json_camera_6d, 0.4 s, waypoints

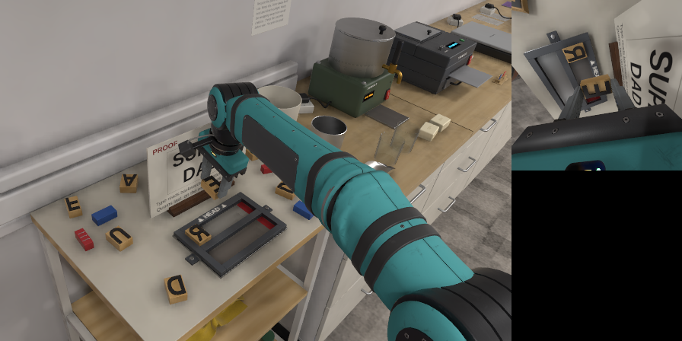R -92 28 973, -24 66 71, -65 -65 39, 50. Camera 759, 11 -78 -61
{"arm": {"position": [-0.092, 0.028, 0.973], "rotation": [-0.720, 0.375, -0.584, -0.652, -0.652, 0.386], "gripper": 0.050}}

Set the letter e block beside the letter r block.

{"arm": {"position": [-0.098, 0.103, 0.999], "rotation": [-0.686, 0.398, -0.609, -0.684, -0.640, 0.351], "gripper": 0.040}}
